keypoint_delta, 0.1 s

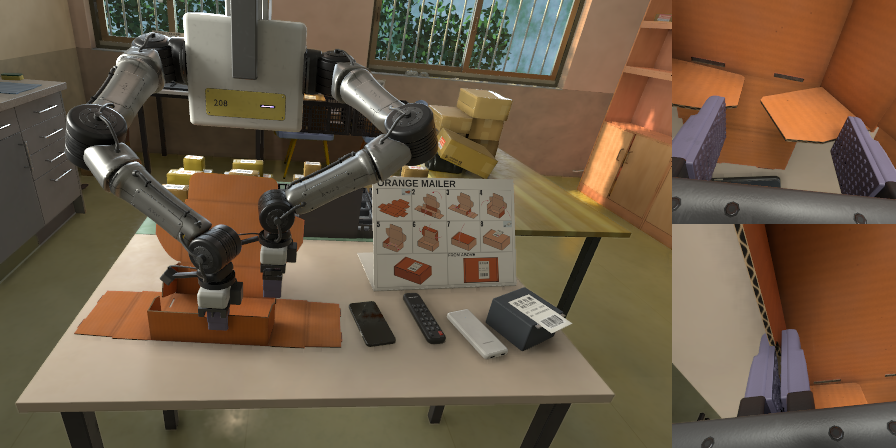R -188 579 652, 0 100 -2, -3 2 100, 2. L -92 544 767, 0 100 2, -6 -2 100, 83. Base. Camera 1436, 4 45 89, 100 -9 0

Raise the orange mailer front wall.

R500501502503500492500499518 L500511480501502492501498501 B500500500
